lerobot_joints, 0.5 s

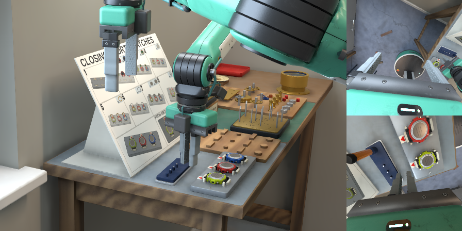R joints 101 24 -112 103 -83 71 11, 546 -63 56, 0 0 -100, -90 43 0, 13. L joints 117 37 -101 86 -69 97 -132, 629 217 309, 0 0 -100, 0 -100 0, 110. Torso joints 580. Base. Camera 373 1141 545, 17 -94 -30, -98 -19 4
{"right_j1.pos": 101.4, "right_j2.pos": 24.3, "right_j3.pos": -112.2, "right_j4.pos": 103.0, "right_j5.pos": -83.4, "right_j6.pos": 70.9, "right_j7.pos": 11.3, "right_grip.pos": 12, "left_j1.pos": 116.8, "left_j2.pos": 37.4, "left_j3.pos": -100.5, "left_j4.pos": 86.3, "left_j5.pos": -69.5, "left_j6.pos": 97.3, "left_j7.pos": -131.8, "left_grip.pos": 100, "t1.pos": 579.9, "forward.pos": 0.0, "left.pos": 0.0, "turn_left.pos": 0.0}

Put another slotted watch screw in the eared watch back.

{"right_j1.pos": 99.8, "right_j2.pos": 24.3, "right_j3.pos": -112.5, "right_j4.pos": 96.6, "right_j5.pos": -83.5, "right_j6.pos": 70.7, "right_j7.pos": 2.7, "right_grip.pos": 7, "left_j1.pos": 116.8, "left_j2.pos": 37.4, "left_j3.pos": -100.5, "left_j4.pos": 86.4, "left_j5.pos": -69.5, "left_j6.pos": 97.3, "left_j7.pos": -131.7, "left_grip.pos": 100, "t1.pos": 580.2, "forward.pos": 0.0, "left.pos": 0.0, "turn_left.pos": 0.0}
